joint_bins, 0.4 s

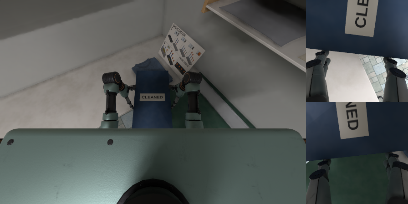R joints 5 -6 102 11 -107 8, 442 -139 156, 0 28 -96, 100 -7 -2, 126, tips 0 -74 146, 12 75 147, -12 74 147. L joints 5 -4 102 13 -107 8, 441 149 154, 0 -29 -96, -100 -7 2, 126, tips 0 75 146, 12 -74 147, -12 -74 146. Torso joints 901. Base. Head 0 66. Camera 113 0 819, 41 0 -91, 0 -100 0

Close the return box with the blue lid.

128 128 128 128 128 128 235 128 127 127 128 127 128 128 128 128 128 128 128 129 128 128 255 128 128 128 128 128 128 128 128 128 128 123 124 123 128 128
